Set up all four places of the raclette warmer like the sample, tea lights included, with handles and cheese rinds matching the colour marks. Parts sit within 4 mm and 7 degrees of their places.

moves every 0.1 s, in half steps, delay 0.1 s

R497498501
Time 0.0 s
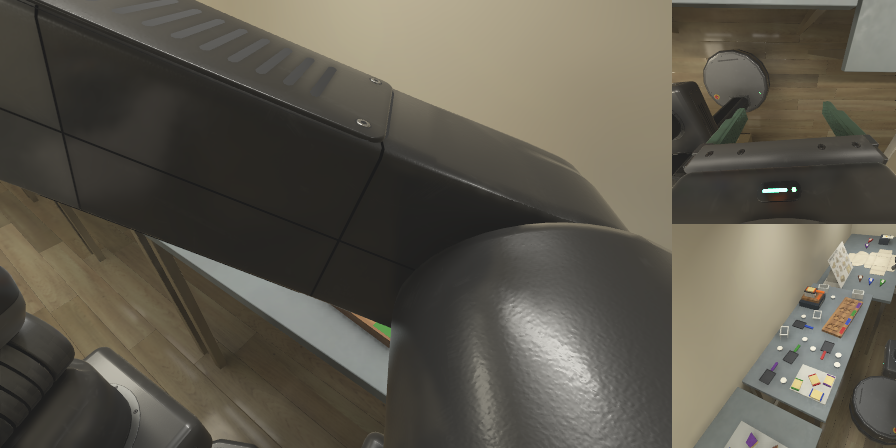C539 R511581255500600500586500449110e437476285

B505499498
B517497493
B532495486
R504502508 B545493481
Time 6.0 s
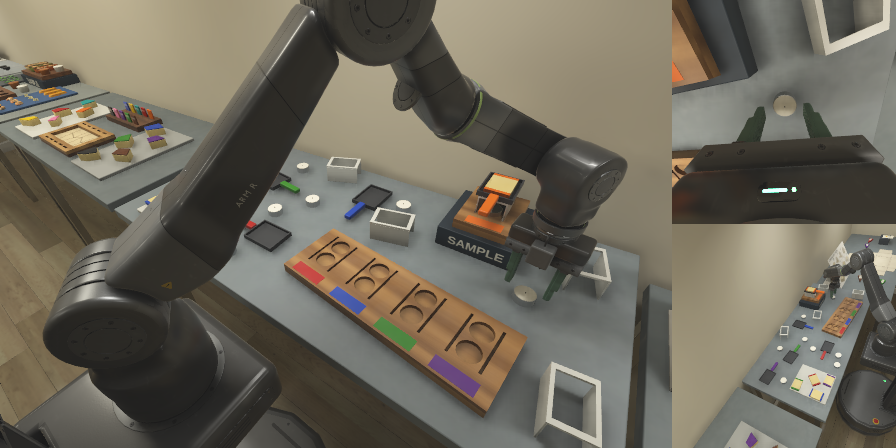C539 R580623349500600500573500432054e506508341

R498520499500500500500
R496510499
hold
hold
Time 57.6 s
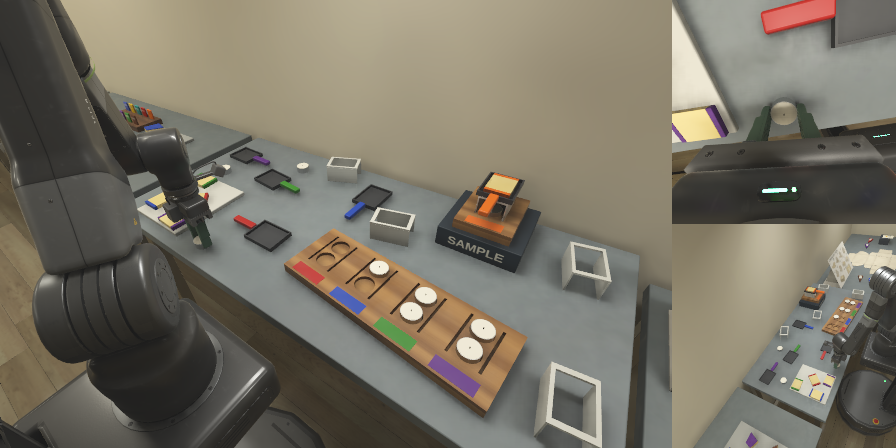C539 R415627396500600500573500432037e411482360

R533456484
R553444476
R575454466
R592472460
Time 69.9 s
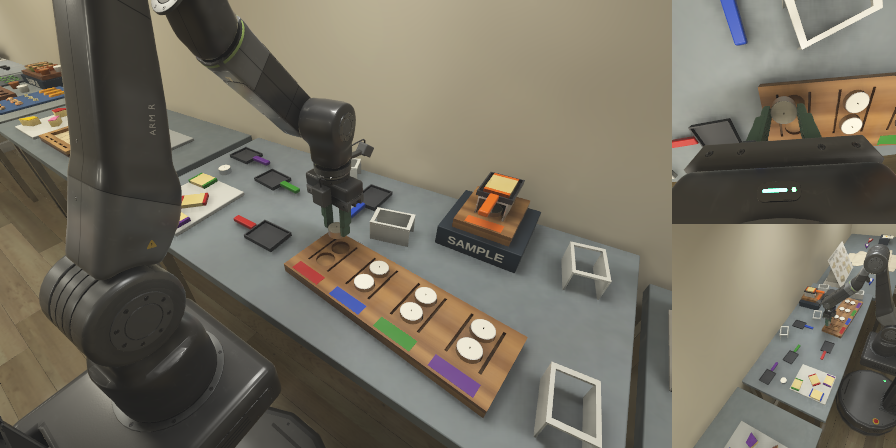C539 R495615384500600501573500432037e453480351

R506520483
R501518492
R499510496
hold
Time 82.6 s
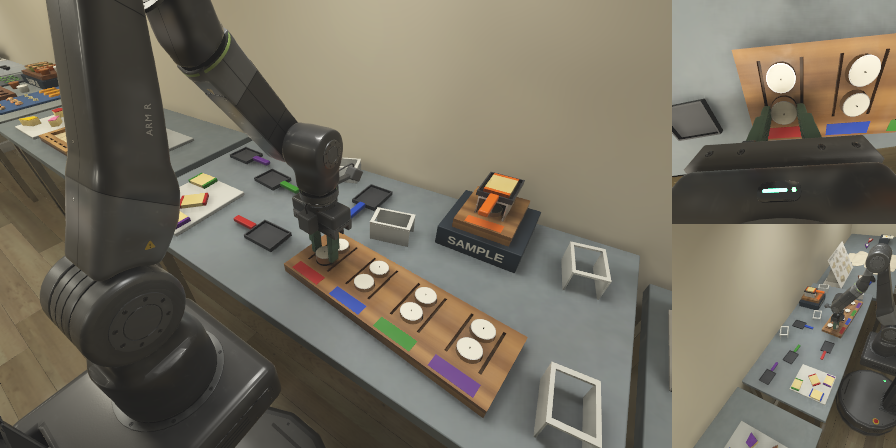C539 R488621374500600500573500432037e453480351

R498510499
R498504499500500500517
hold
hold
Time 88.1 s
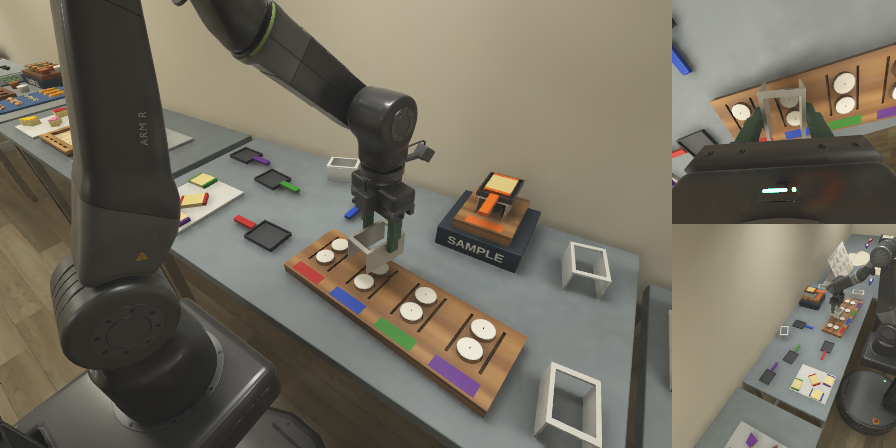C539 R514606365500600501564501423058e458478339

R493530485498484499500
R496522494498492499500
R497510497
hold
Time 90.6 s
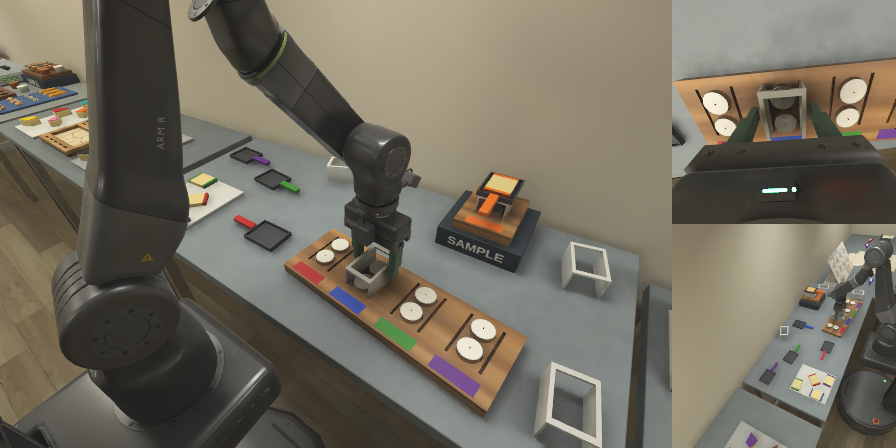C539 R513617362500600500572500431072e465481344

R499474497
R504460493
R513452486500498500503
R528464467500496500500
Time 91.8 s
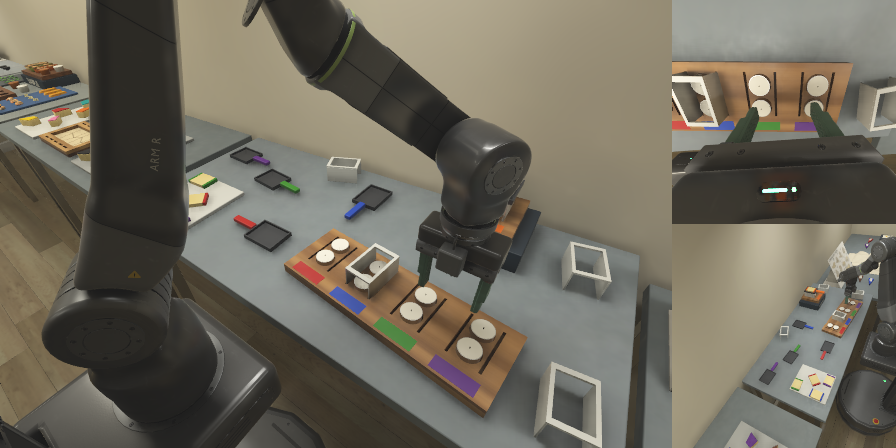C539 R541607333499600501579501439075e474482330

R571498427499492497500
R570500427499492497500
R568500426498492499500
R566498432500494500500
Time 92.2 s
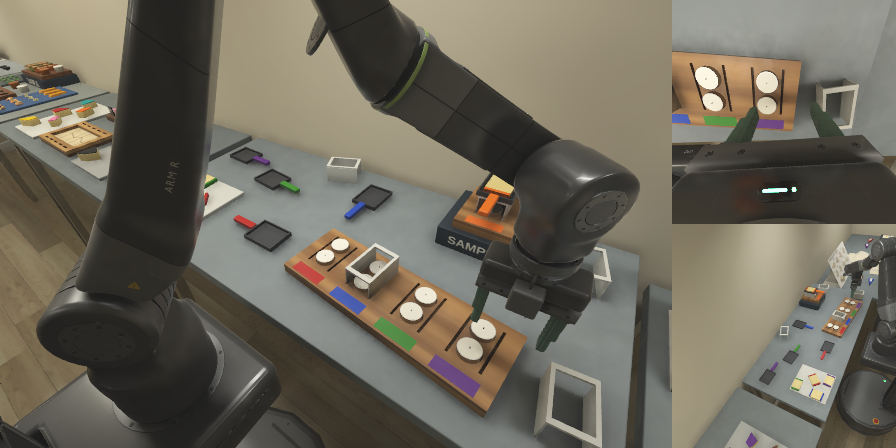C539 R557607316499600500583501445075e485487324

R559500438501494498500
R548504447499494497500
R537508460498496499500
R523516476
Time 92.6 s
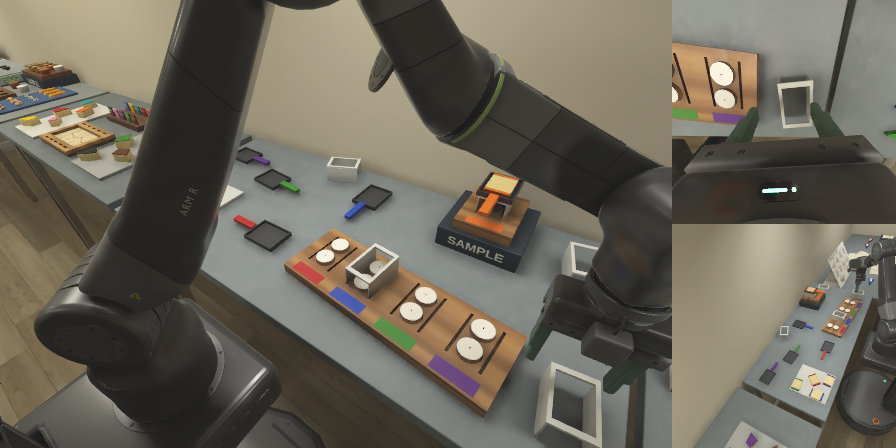C539 R571608302499600500586501449075e497495317

R512522485501498498500
R504518493
R500508500
R497502501
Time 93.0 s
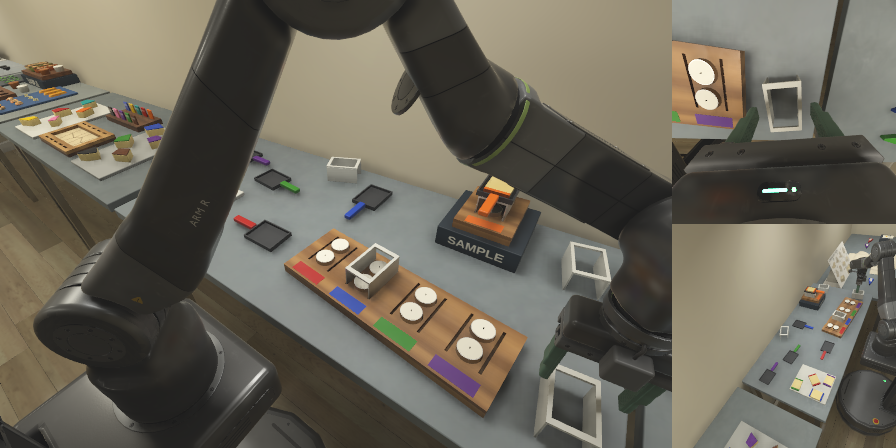C539 R573612300500600501586500449075e500498316

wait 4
R497498501
hold
R496498501
hold
R497498501
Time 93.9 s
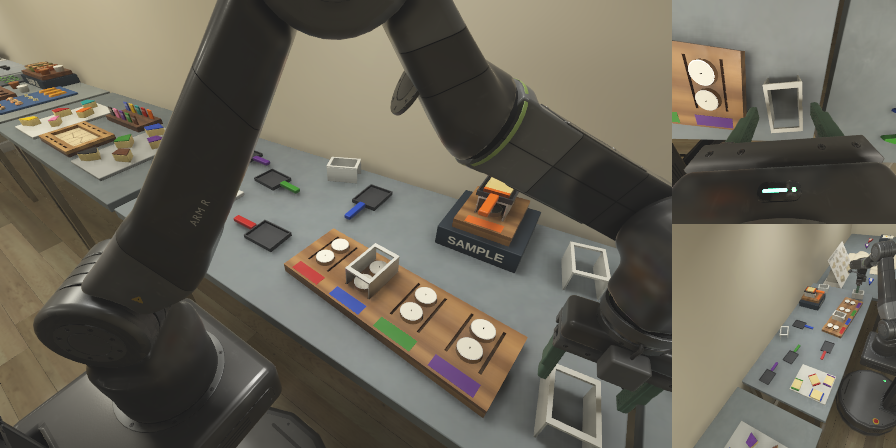C539 R572612300500600501586500449075e500498316

R497500501
R498512499
R498526499
R498536499
R497536501498500499478
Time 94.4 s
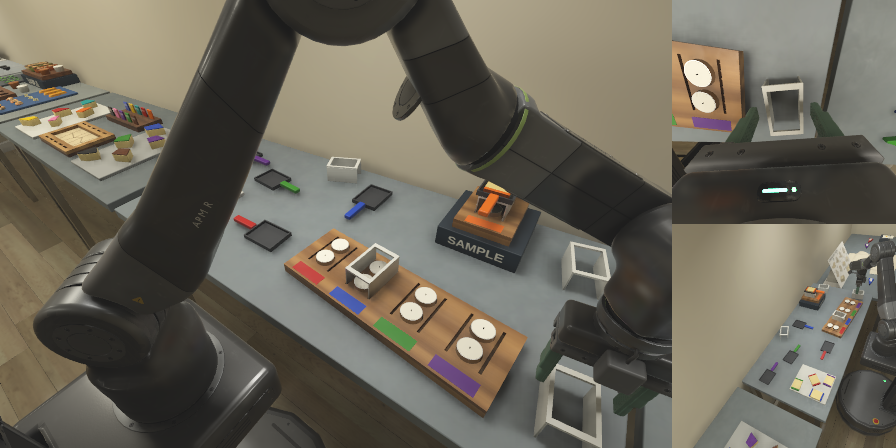C539 R573616300500600501586500449075e502500316

R497524501
R497510501500500500500
R498502499
hold
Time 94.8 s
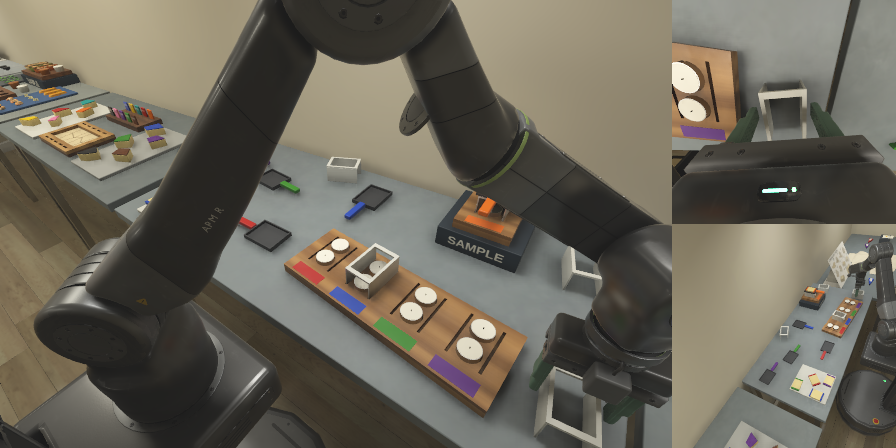C539 R572621301500600500586500449065e504502316

hold
hold
R498498499500500500494
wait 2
R495488502
R492474506500502500500
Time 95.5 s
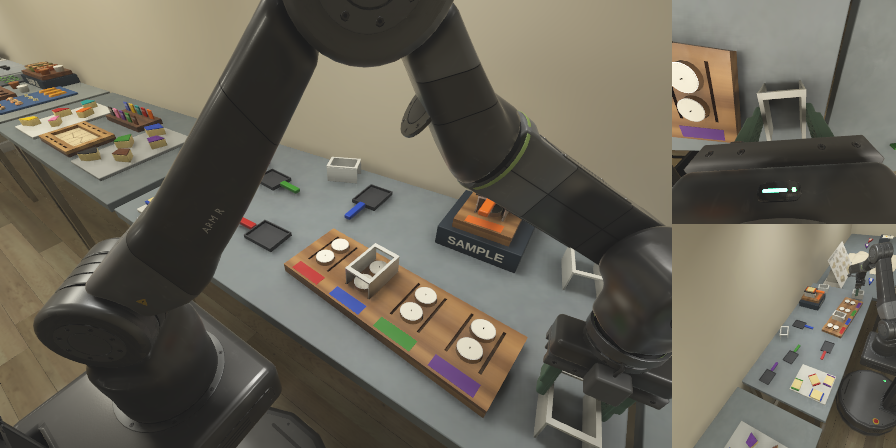C539 R572620301500600500586500449058e504501316

R483452518500506500500
R472436533500508500500
R456442548500512500500
R445458562500516500500
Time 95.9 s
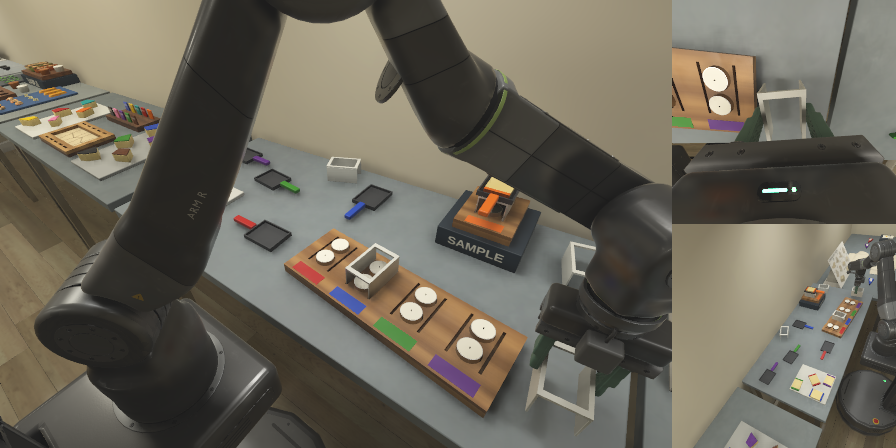C539 R567609308500600500583500444058e494493319

R441478568500516500500
R443492567499516502500
R451504555501514503500
R462512542502512501500
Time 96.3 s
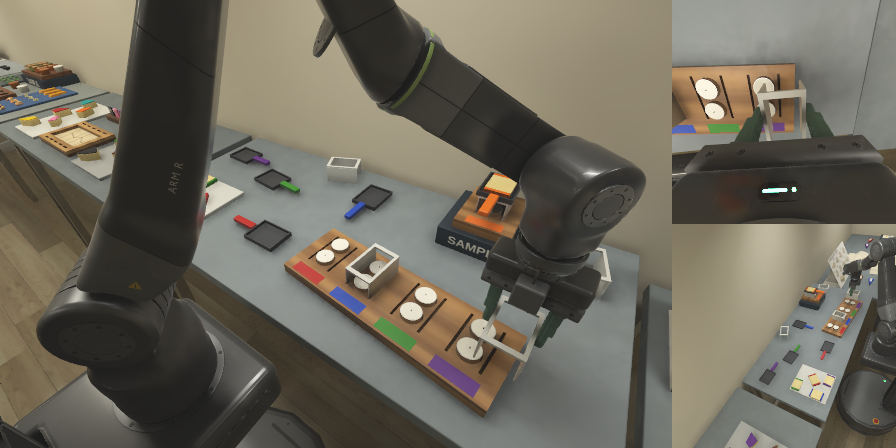C539 R555607322499600500575500434058e485488325

R474520527500508500500
R483524518500504500500
R491518508
R496508501
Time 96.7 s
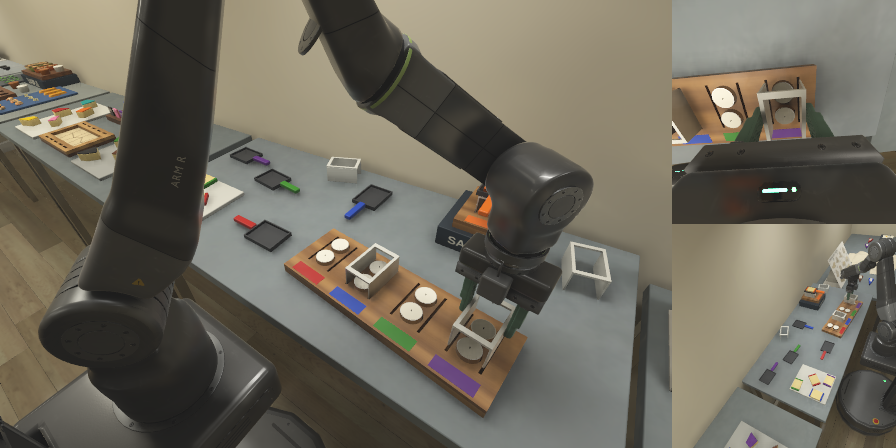C539 R551612326499600500573501431058e485488328

R498502499
hold
hold
R498502499
R498506499
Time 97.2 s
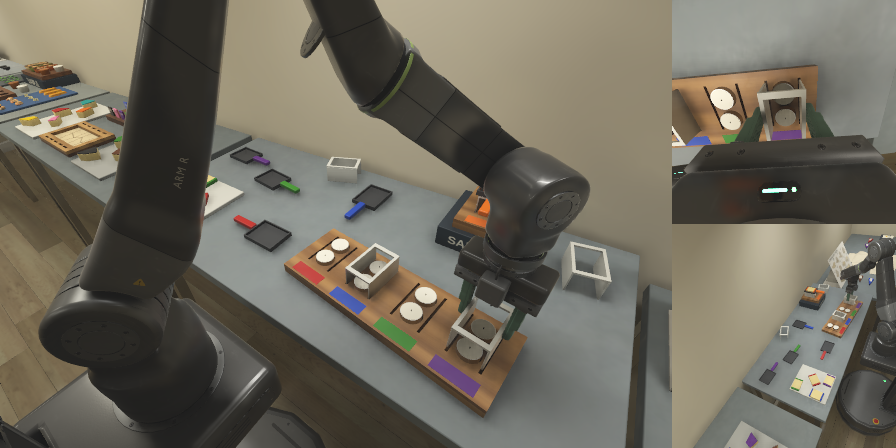C539 R551612326499600500573501431058e486488328

R498510499
R496510499
R496512499
R498512499
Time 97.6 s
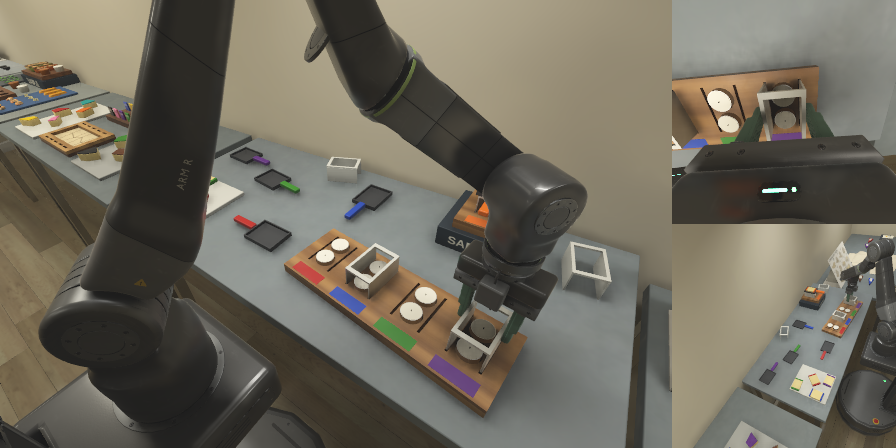C539 R551615326499600500573501431058e488489328

R497508501
R497504501
hold
hold
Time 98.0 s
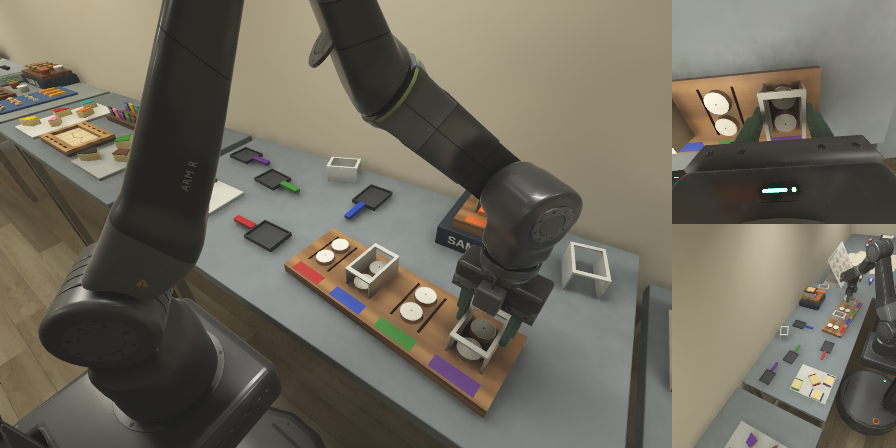C539 R551617326499600500573501431058e489490328

R498500499500500500514
hold
hold
hold
hold
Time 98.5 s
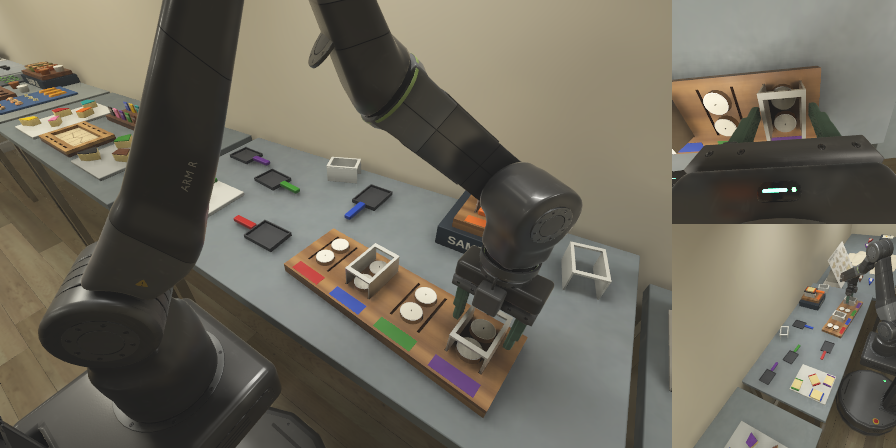C539 R551617326499600500573501431072e489490328

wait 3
R498486499
R497474501
R503462503
R514456509500498500503
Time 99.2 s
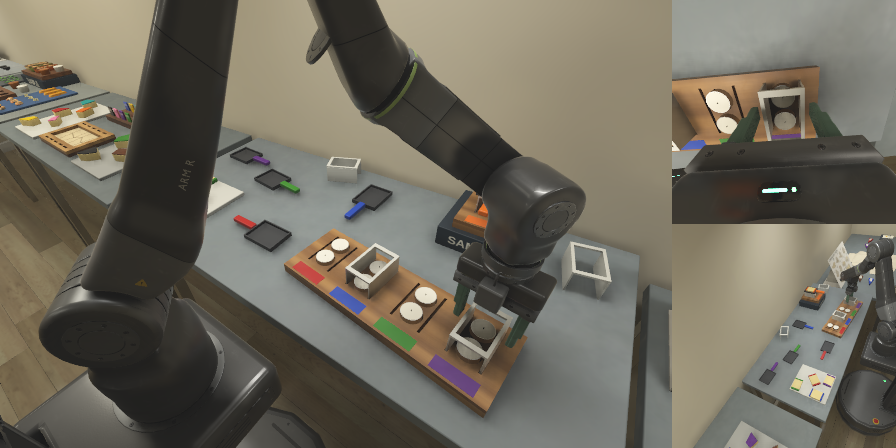C539 R551613326499600500573501431072e486488328

R535466522500494500500
R552484533500492500500
R568496542500490500500
R579498548501488498500
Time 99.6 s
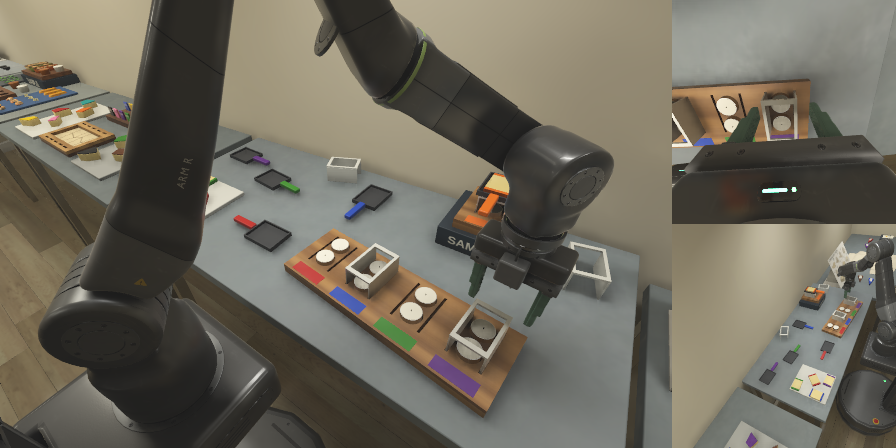C539 R561608332499600500576501435072e490492331

R582498551501488498500
R582498551500488500500
R584498550500488500500
R584500550501488498500
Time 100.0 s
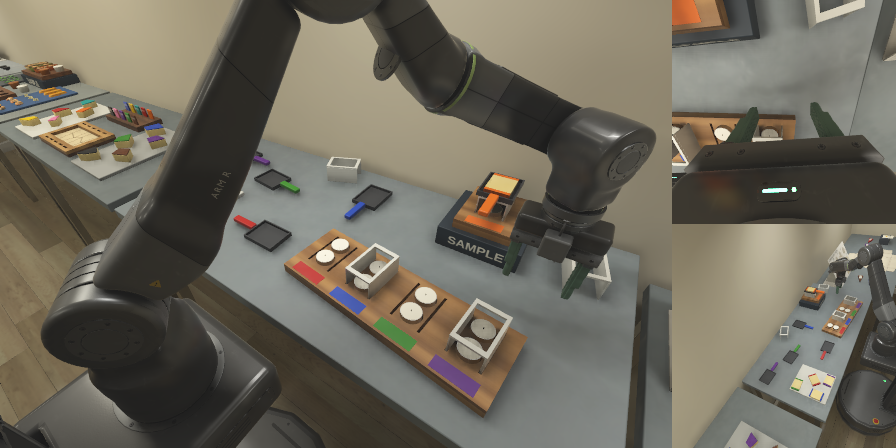C539 R580607343499600500582501442075e502503337

R582500551501488498500
R582498551501488498500
R579498546501490498500
R572498542501490498500
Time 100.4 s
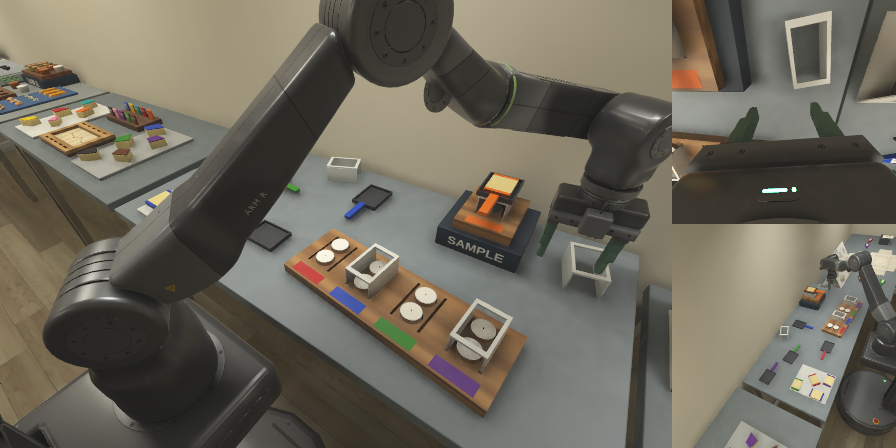C539 R597608353499600500586501449075e511515342

R559500537501492498500
R545504528501494498500
R528512518501496498500
R514518509501498498500
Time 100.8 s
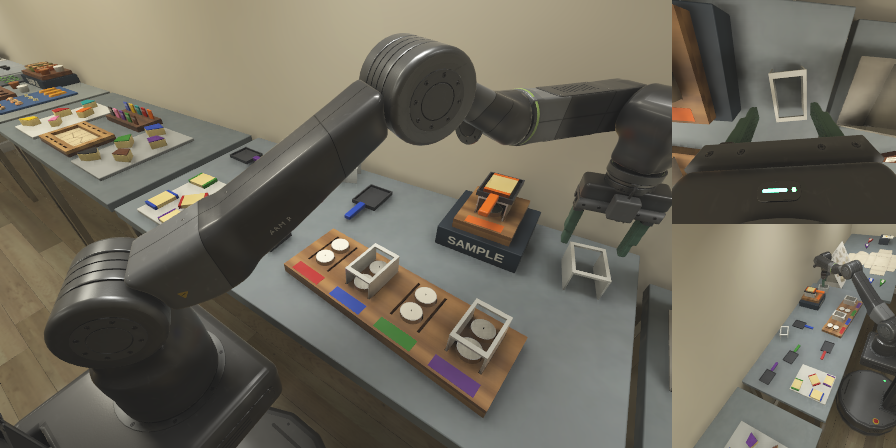C539 R611608361499600500589500455075e521532347

R505512504
R500506500
hold
hold
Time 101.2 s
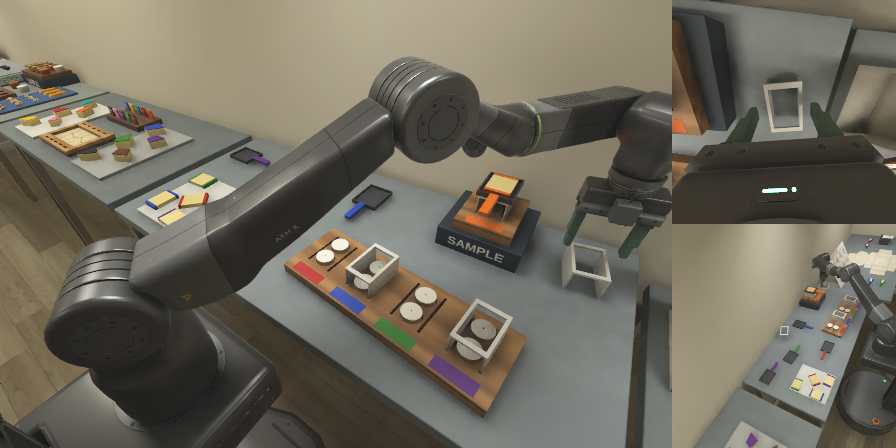C539 R613612363500600500590500456075e522537348

hold
hold
R498512499
R498528499
R498536499
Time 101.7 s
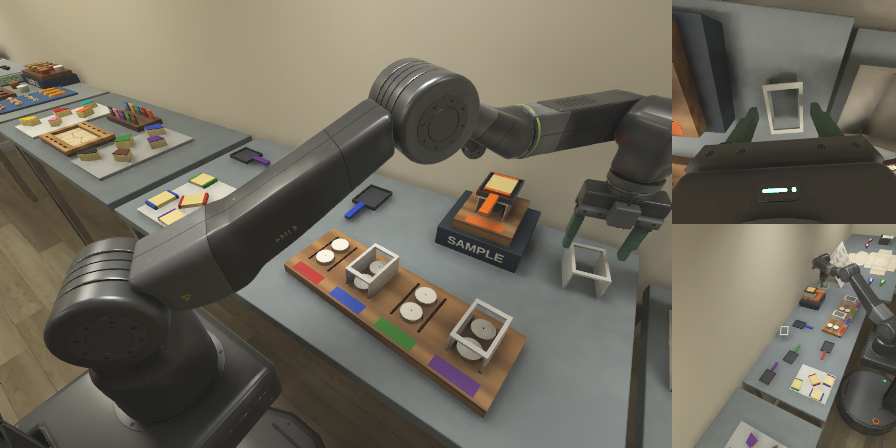C539 R613615362500600500590500455075e523538348

R498534499500500500478
R496524499
R496512499
hold
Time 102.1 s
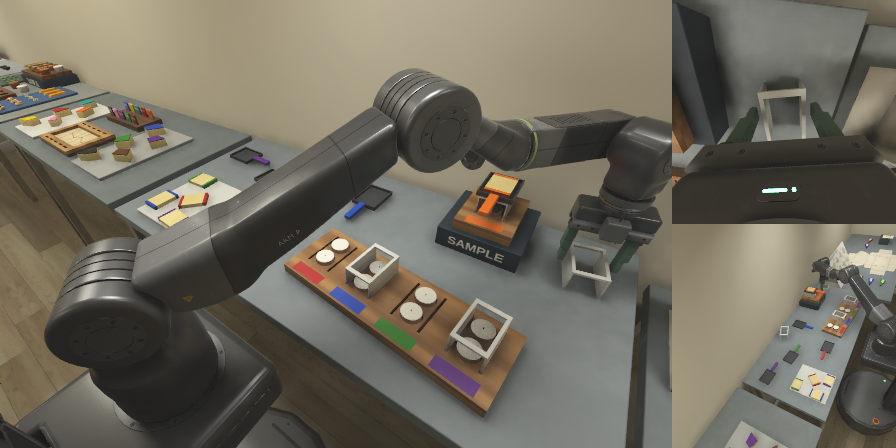C539 R613621362500600500590500455075e524540348

hold
hold
hold
R498498499500500500494
hold
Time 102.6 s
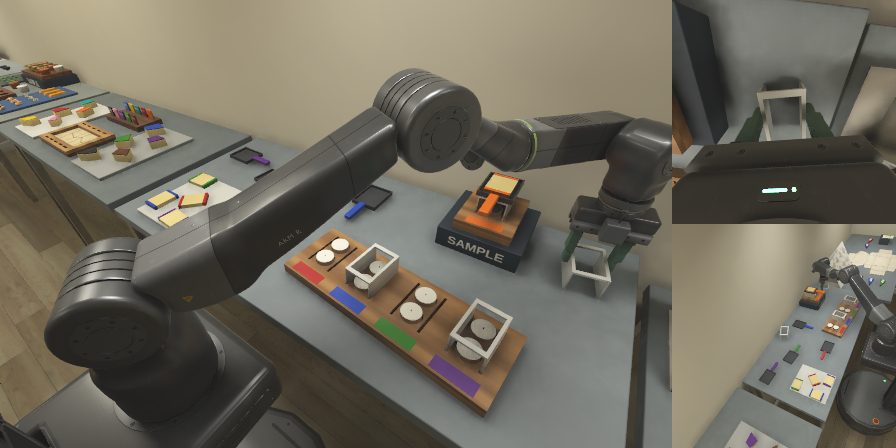C539 R613621362500600500590500455058e524540348

hold
R494488500
R486474497
R472448495500502500500
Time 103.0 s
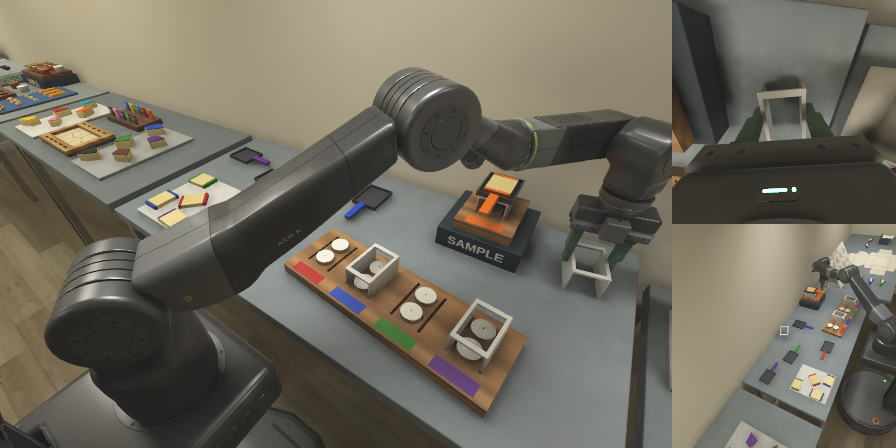C539 R612619362500600500590500455058e523538348

R457428490500504500500
R439420486500506500500
R426426483500508500500
R419442483500508500500
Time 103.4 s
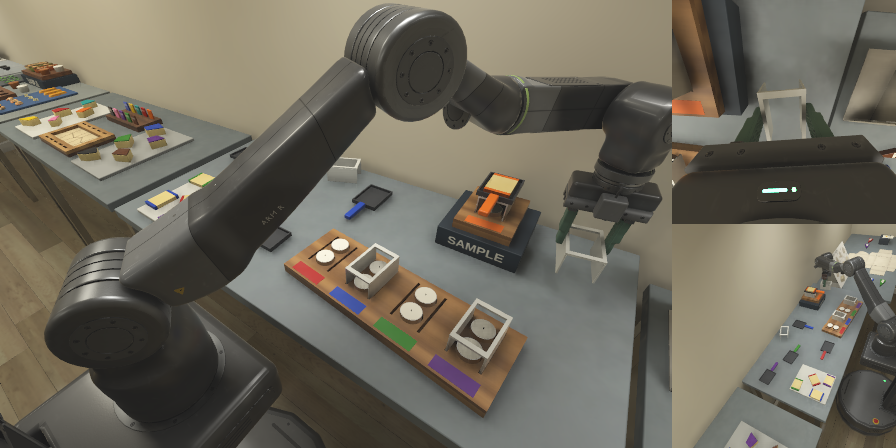C539 R602605360500600500588500452058e516523346

R417460482500508500500
R417478482499508502500
R419490483499508502500
R420496481500508500500
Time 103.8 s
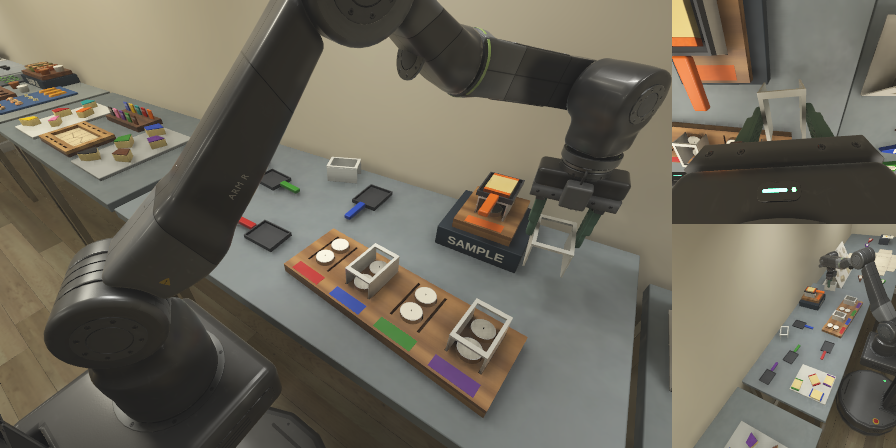C539 R584598356500600500585500447058e502504342

R418496480500508500500
R417496482499508502500
R417498482499508502500
R418498480500508500500
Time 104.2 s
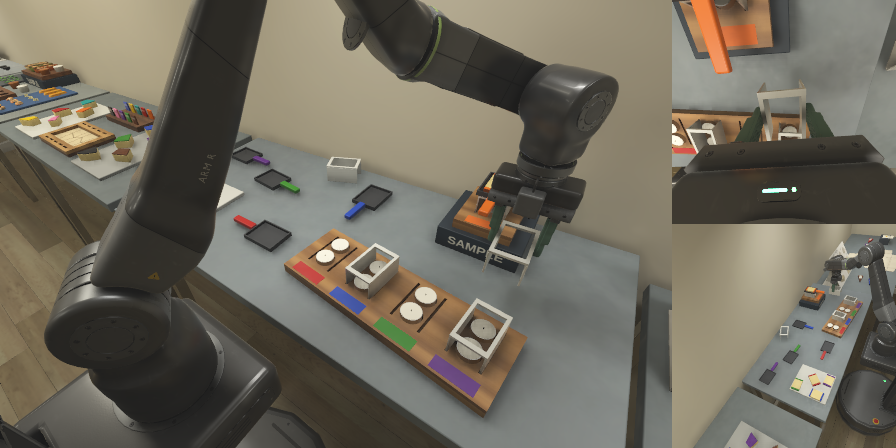C539 R567598352500600500581500441058e489493339

R418498480500508500500
R419498483499510502500
R419498483499508502500
R424504482500508500500
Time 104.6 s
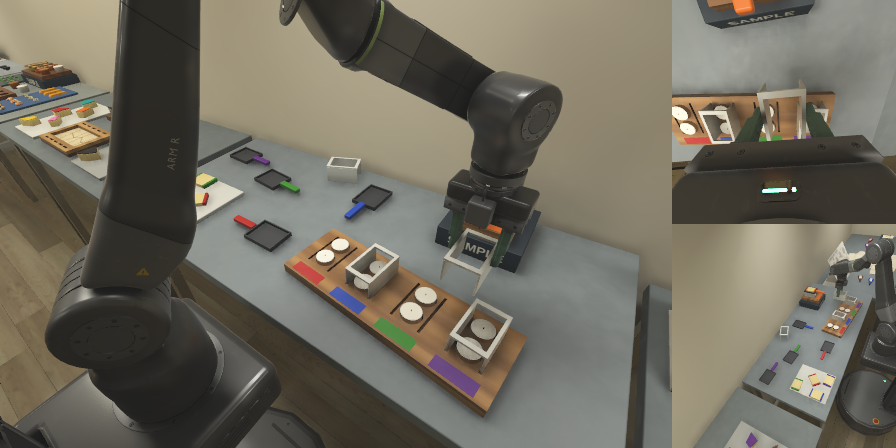C539 R549598348500600500577500436058e477485335

R429514484500508500500
R441534486500506500500
R455550489500504500500
R470550494
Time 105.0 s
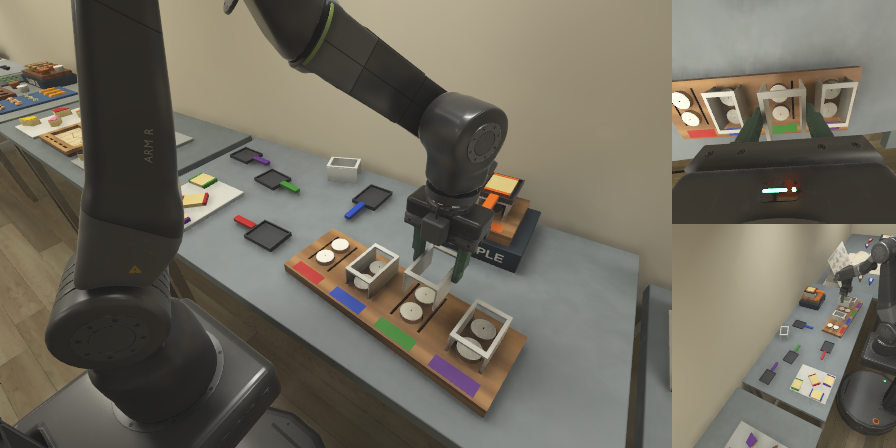C539 R534605344500600500573500432058e470481333

R482542498
R490526499
R496510499
R498502499
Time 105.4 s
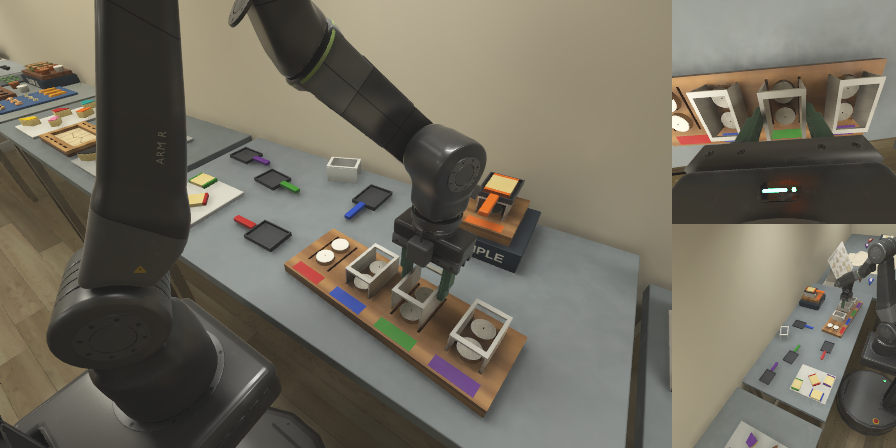C539 R532612344500600500573500432058e473482335

hold
hold
R500502500500502500500
R500506500
R498510499
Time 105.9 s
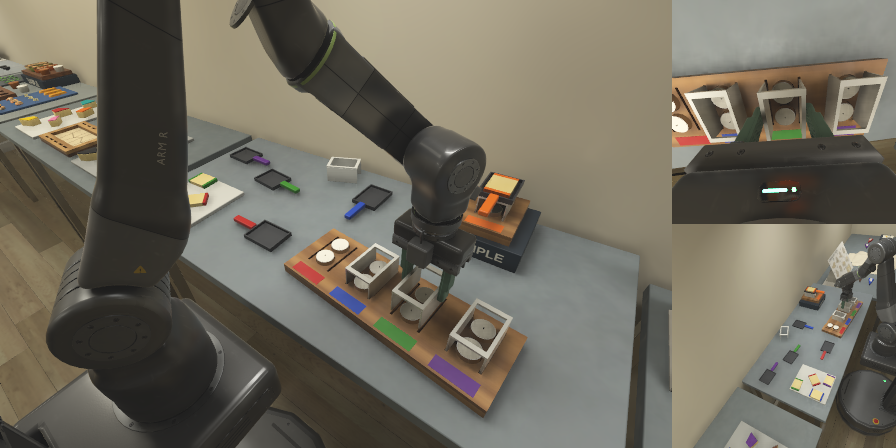C539 R532613344500600500573500431058e474483335

R498512499
R498512499
R498512499
R498508499
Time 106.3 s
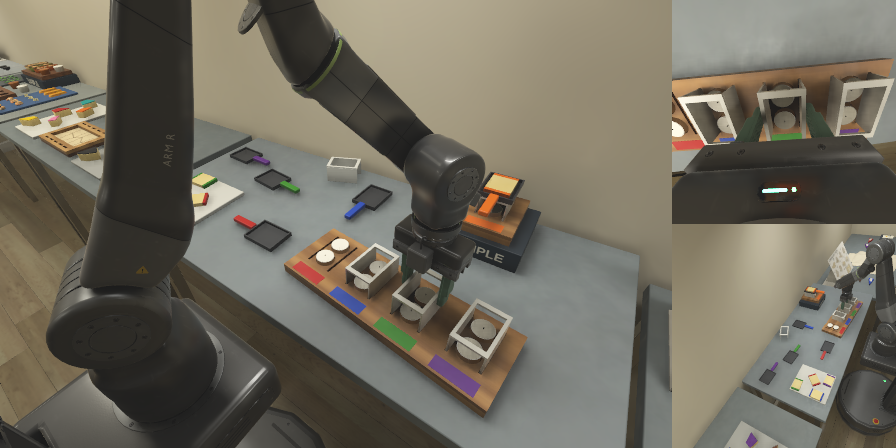C539 R532615344500600500573500431058e475484336

R498504499
hold
hold
hold
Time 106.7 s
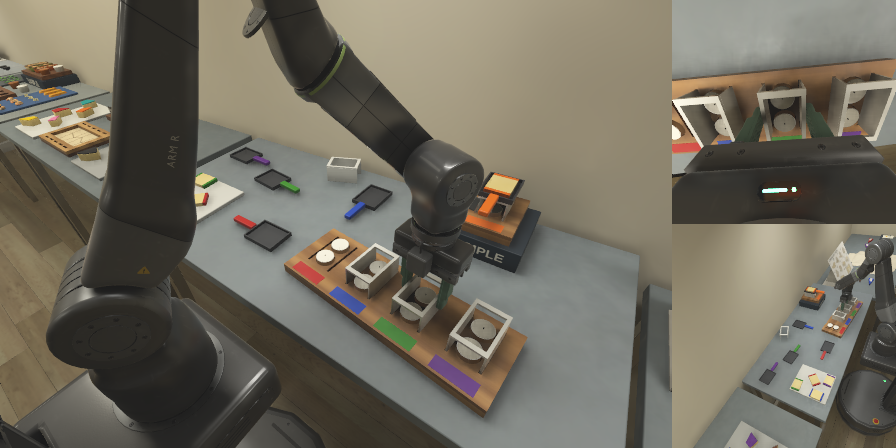C539 R532617344500600500573500431058e476484336

R497500501500500500514
hold
hold
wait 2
R498498499
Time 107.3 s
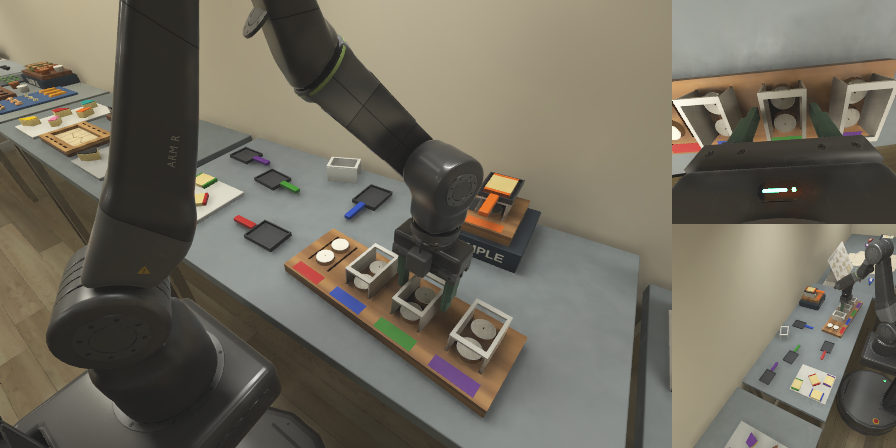C539 R532617344500600500573500431072e476485336

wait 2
R498488499
R497474501
R495458509500502500500
R493450521500506500503
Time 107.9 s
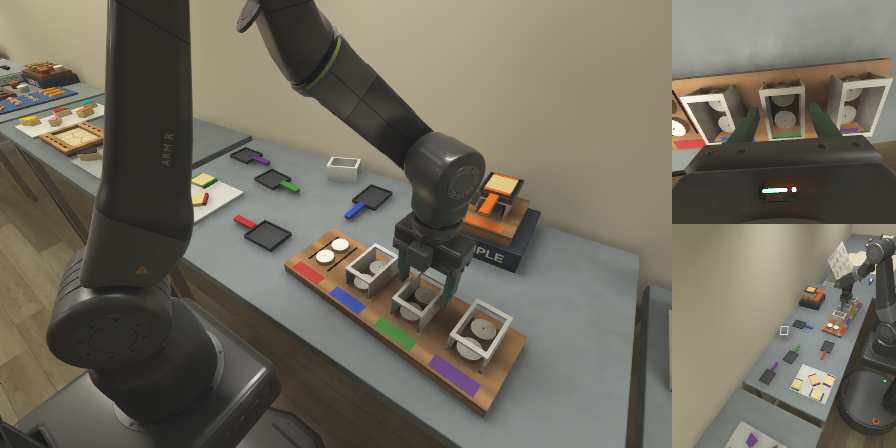C539 R532612345500600500572500431072e473482335

R488460542500510500500
R482478564500516500500
R477490585500522500500
R473496598500524500500
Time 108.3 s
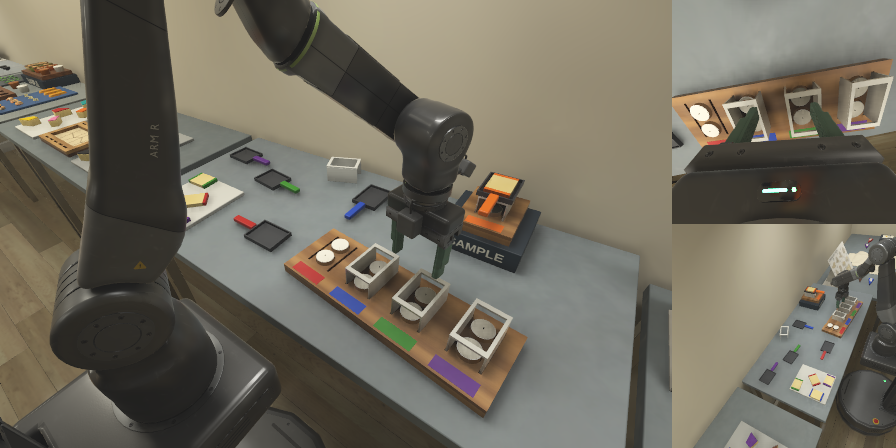C539 R529606355500600500565500424075e468481337

R471500604500526500500
R473500605500526500500
R473500605500526500500
R473500605502526501500
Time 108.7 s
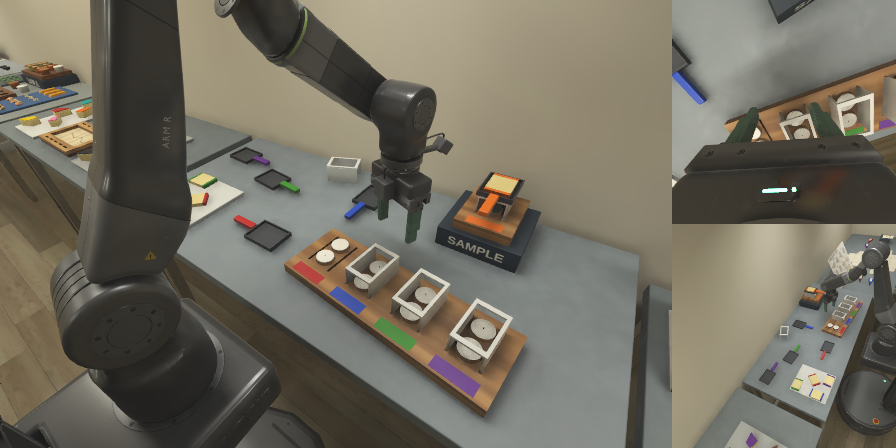C539 R523606382500600499546499411075e464483349

R473500605502526501500
R473498605502528501500
R473498605503528499500
R473500603501526498500
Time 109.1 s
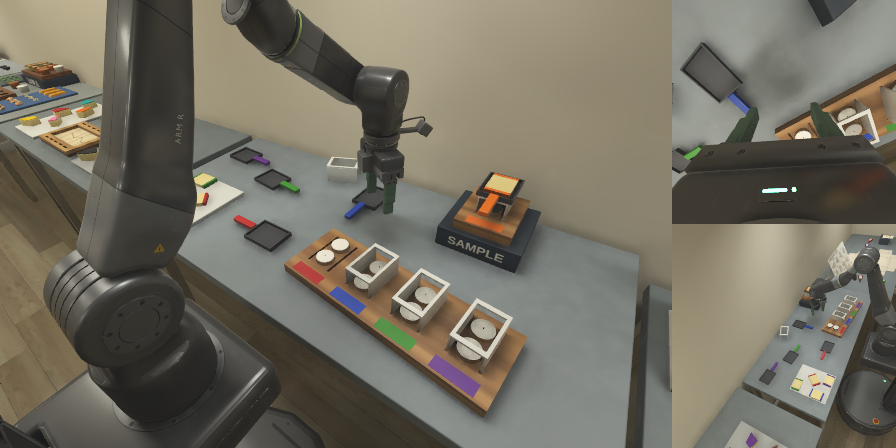C539 R517606405500600500527500404075e463487360

R473498603500526500500
R473498603502526501500
R473498603502526501500
R473500603502526501500
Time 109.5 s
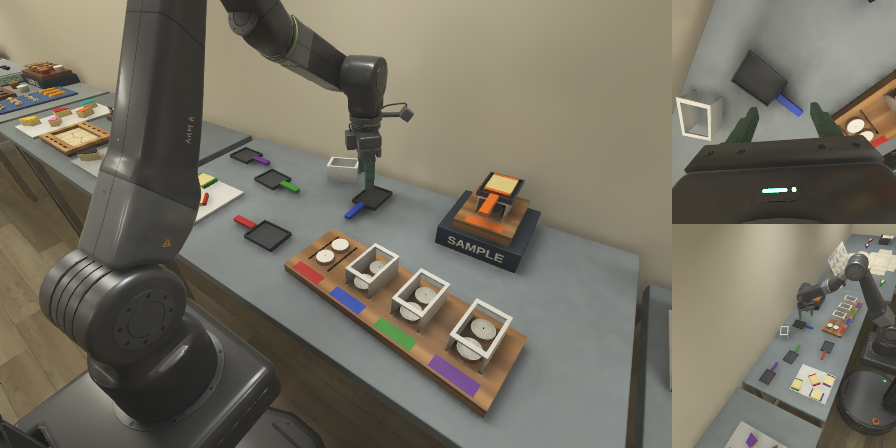C539 R511606429500600499507499400075e461493373

R473500603502526501500
R474498601502526501500
R475498597500524500500
R476500589501522498500
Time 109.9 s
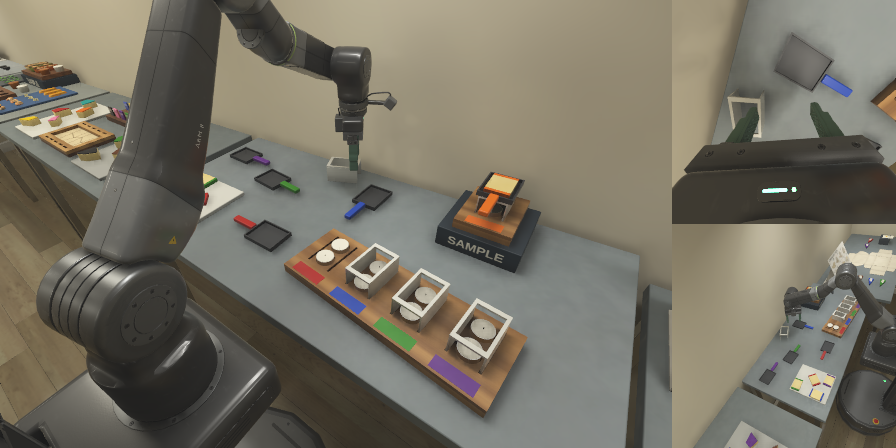C539 R505606452500600499487499401075e459503385

R479506573503518499500
R486512554502514501500
R493520533502510501500
R495524520502506501500
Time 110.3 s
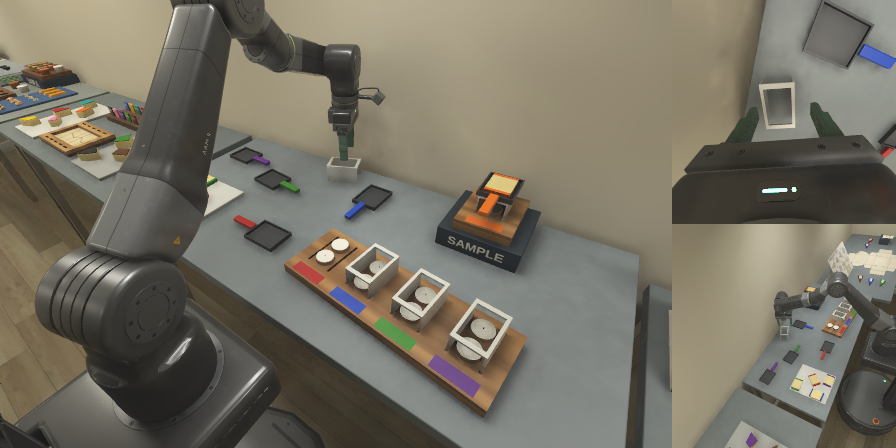C539 R502609465500600500475500403075e458511393

R497518508
R500508500
hold
hold
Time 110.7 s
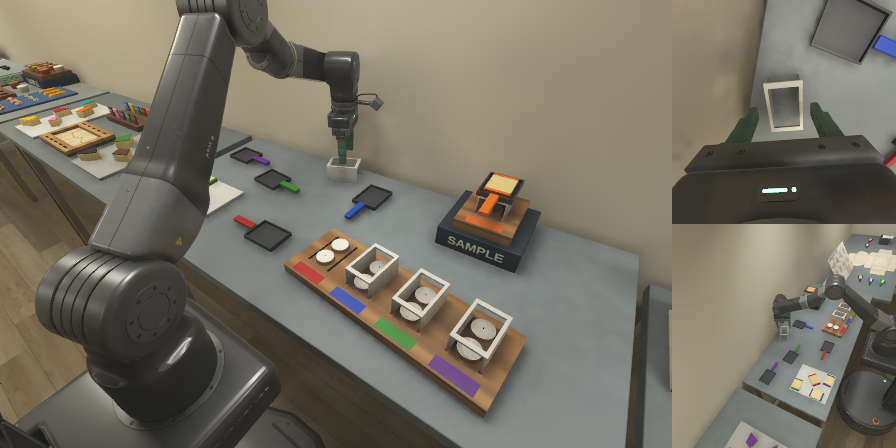C539 R502612466500600500474500403075e458513395

hold
hold
hold
R502498494
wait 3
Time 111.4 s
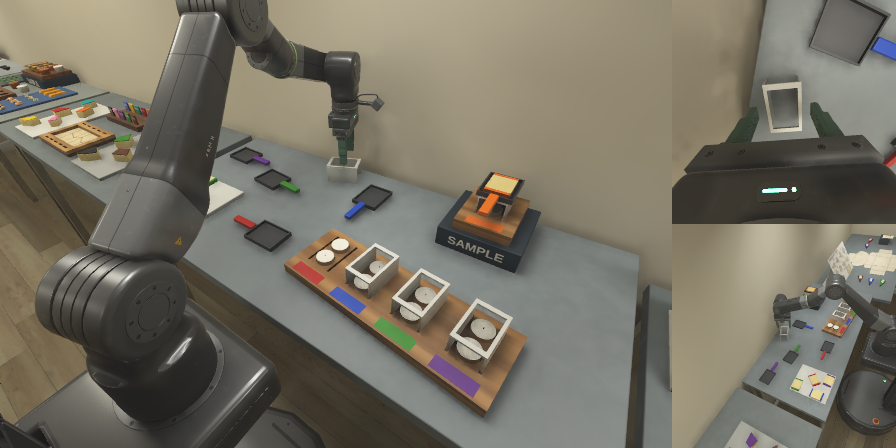C539 R502612466500600500475500403075e458512395

R499514497
R499530496
R499536496
R501534498500500500478
